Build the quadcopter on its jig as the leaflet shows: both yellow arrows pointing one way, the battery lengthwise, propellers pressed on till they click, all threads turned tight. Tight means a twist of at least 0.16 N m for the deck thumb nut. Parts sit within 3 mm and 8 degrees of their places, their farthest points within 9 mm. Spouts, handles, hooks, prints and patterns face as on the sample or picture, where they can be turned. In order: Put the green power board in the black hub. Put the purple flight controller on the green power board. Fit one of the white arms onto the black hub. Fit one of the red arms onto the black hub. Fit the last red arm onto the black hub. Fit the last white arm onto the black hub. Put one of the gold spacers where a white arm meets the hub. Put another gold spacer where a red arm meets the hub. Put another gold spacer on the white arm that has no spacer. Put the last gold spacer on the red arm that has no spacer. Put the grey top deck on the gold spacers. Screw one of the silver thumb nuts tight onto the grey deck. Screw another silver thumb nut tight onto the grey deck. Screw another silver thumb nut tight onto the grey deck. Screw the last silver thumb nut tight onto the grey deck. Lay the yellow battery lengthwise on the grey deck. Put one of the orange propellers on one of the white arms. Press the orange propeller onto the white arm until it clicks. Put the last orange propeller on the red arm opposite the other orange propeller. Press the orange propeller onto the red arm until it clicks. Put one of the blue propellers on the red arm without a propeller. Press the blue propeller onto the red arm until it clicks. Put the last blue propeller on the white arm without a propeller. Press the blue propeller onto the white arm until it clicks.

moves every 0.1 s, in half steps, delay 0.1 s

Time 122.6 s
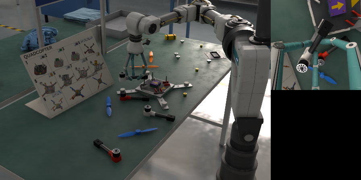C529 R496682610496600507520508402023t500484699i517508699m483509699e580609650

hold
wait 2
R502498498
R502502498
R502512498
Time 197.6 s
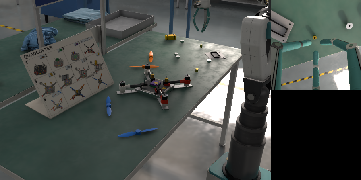C529 R607672765500600500489500599027t500480699i517510699m482510700e681602710

hold
hold
R498502498t500498501i501501500m499501500 B500500499
R496508497
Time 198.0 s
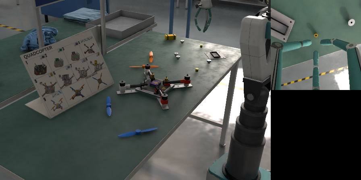C529 R609673765500600500490500599028t500480699i517510699m482510700e683602709

R495528497t500499500i501501500
R496548497
R499566496
R501572496
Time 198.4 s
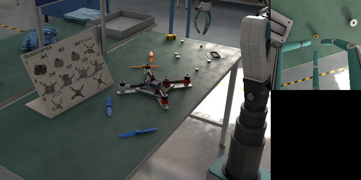C529 R609678765500600500490500600030t500479699i519511699m481511700e683603710

R501574496
R500572498
R498568498
R501562496e489520502
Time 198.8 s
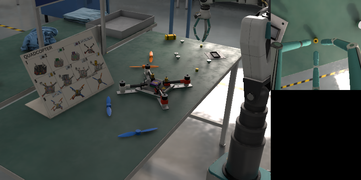C529 R609691765500600500490500600030t500479699i519511699m481511700e682608710

R501550496e489514502
R501536496
R500522498
hold
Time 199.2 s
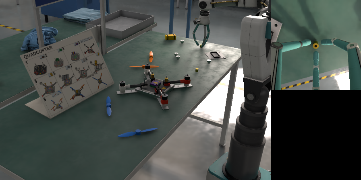C529 R609699765500600500490500600030t500479699i519511699m481511700e681610710

R500502498
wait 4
R499496496
hold
hold
hold
Rt500502500i498498500m503498500
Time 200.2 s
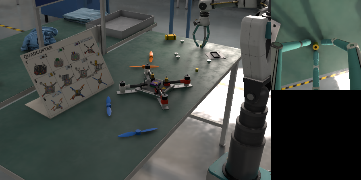C529 R608701765500600500490500600030t500479699i519511699m481511700e681611710

Rt500505500i496497500m505497500
Ri496497500m505497500
Rt500505500i496498500m505497500
Rt500505500i496498500m505497500
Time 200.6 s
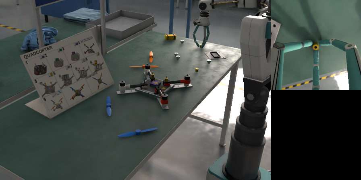C529 R608701765500600500490500600020t500483699i515508699m486508700e681611710

Rt500505500i496498500m505497500
Rt500505500i496498500m505497500
Rt500502499i497498499m503498498
Rt500505498i492495497m508495496
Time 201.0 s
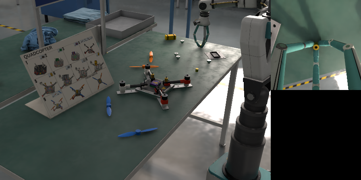C529 R608701765500600500490500600012t500488700i512507700m490506701e681611710

Rt500508497i489494495m511493495
hold
Ri490495496
hold
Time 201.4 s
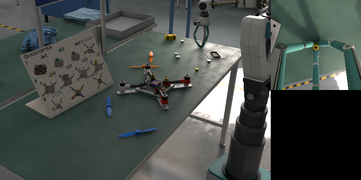C529 R608701765500600500490500600011t500488699i511506699m491506699e681611710

hold
R501490496
R501478496
R501448496
R497420493
R489396482
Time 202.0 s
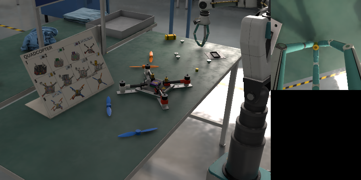C529 R609698765500600500490500600011t500488699i511506699m491506699e682610710

R477386463
R455400432e498466500
R435424401e492472500
R419454377e481480502
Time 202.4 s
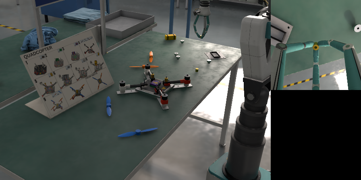C529 R605681761500600500490500600011t500488699i511506699m491506699e683605710

R411478365e471490504
R410490361e460494506
R408496359e452496506
R408498359e443498507
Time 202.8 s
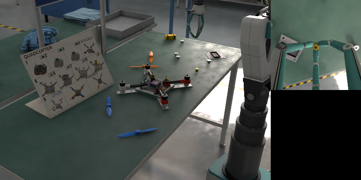C529 R592676740500600500490500600011t500488699i511506699m491506699e679602710

R408498359e431500506
R408498359e423500505
R408498359e416496501
R408498359e409494498
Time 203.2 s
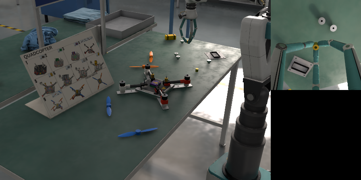C529 R576676717500600500490500600011t500488699i511506699m491506699e668601711

R408498359e404492493
R408498359
R408498359
R408498359t500508497i491495497m510493496
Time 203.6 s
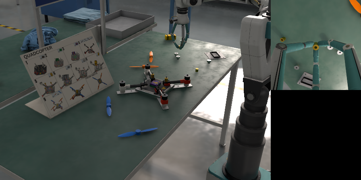C529 R561676694500600500490500600011t500488699i511506699m491506699e651600710

R408498359e380496467
R408498359
R408498359
R410498361
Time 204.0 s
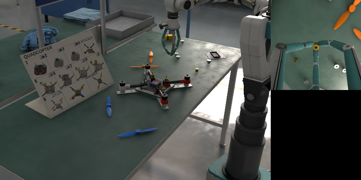C529 R546676671501600500490500600011t500488699i511506699m490506699e630599705

R410498361
R408498361e383500425
R408498359e385498415
R408498359e387500405
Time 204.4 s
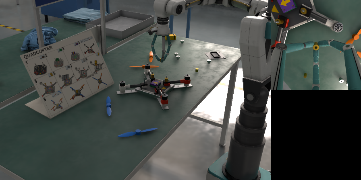C529 R531676648501600500490500600011t500488699i511506699m490506699e610599694

R410498361e392506398
R416502371e406504399
R428506385e421508406
R449512418
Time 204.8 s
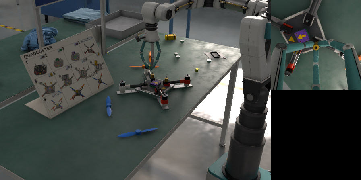C529 R516676625501600500490500600011t500488699i511506699m490506699e591599677

R470516449
R486512477
hold
R499500496
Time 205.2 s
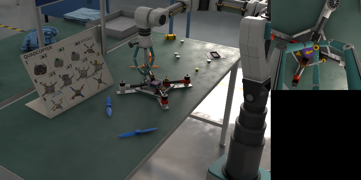C529 R509678615501600500490500600011t500488699i511506699m490506699e584601668

hold
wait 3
R502500498
hold
hold
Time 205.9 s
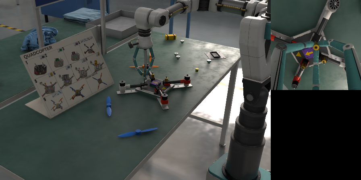C529 R509679614500600500490500600011t500488699i511506699m490506699e584601668

hold
R502500498
R502504498
R503510496
R501516496
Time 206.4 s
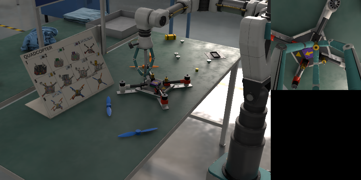C529 R509679614500600500490500600011t500488699i511506699m490506699e584601668

R501518496
R500516498
hold
R500506498
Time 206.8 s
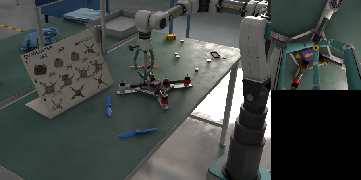C529 R509682614500600500490500600011t500488699i511506699m490506699e584603668

hold
hold
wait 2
R500502498i490495496
R500506498
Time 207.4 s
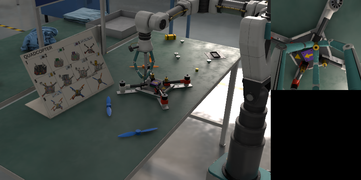C529 R509683614500600500490500600011t500488699i511506699m490506699e584603668

R502516498
R500526498
R500530498
R500528498
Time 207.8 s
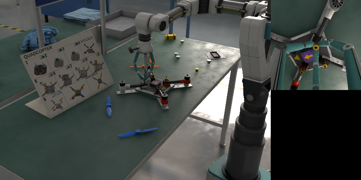C529 R509685614500600500490500600011t500488699i511506699m490506699e584605668

R500520498
R502512498
R500506498
hold
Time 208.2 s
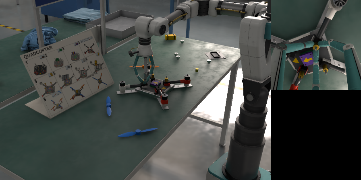C529 R509690614500600500490500600011t500488699i511506699m490506699e584607668

hold
Rt500504499i495497498m505496498
Rt500501500i500500501m501500500
Rt500499500i501500500m499501500
Rt500498500i501501500m499501500
Rt500498500i502501500m498501500
Rt500497500i502502500m497501500
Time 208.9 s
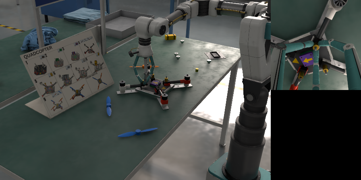C529 R509690614500600500490500600014t500486699i512507699m489507699e584607668

Rt500494500i506504500m492504500
Rt500495500i507504500m491505500
Ri507504501m492505501
Ri506503501m497502501
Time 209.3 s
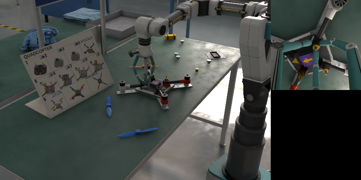C529 R509690614500600500490500600026t500480699i516510699m483510699e584607668

Rm501499500
Rm503498500
Ri502501501
Ri497498500
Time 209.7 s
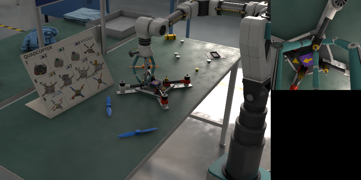C529 R509690614500600500490500600031t500480699i521512699m481511700e584607668

hold
hold
R500490498
R500478498
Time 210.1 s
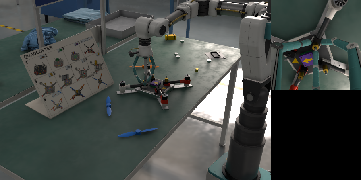C529 R509690614500600500490500600029t500480699i519511700m482510700e584607668

R500454498
R504436499i499500500
R513434505e508462510
R529446518e521464527
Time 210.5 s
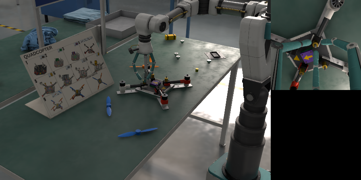C529 R509684615500600500490500600028t500480699i518510699m482510700e584605668

R559468543
R589484563
R614494582
R628496592
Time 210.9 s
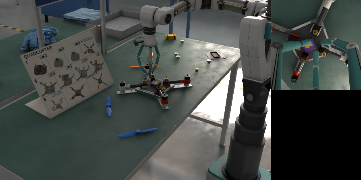C529 R517678620500600500490500600028t500480699i518510699m482510700e590600676

R634496595e623492605
R634498595
R634498595
R634498595
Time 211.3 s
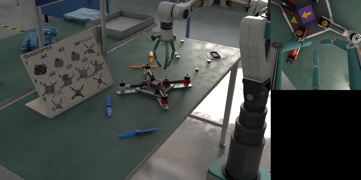C529 R538677636499600500490500600028t500480699i518510699m482510700e610599694

R634498595
R632500594e656502556
R632504594e664502546
R630510592
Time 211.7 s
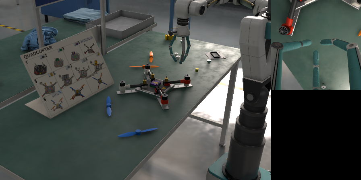C529 R560677653499600500490500600028t500480699i518511699m482510700e635599706

R619528586
R604544572
R574546550
R543534527
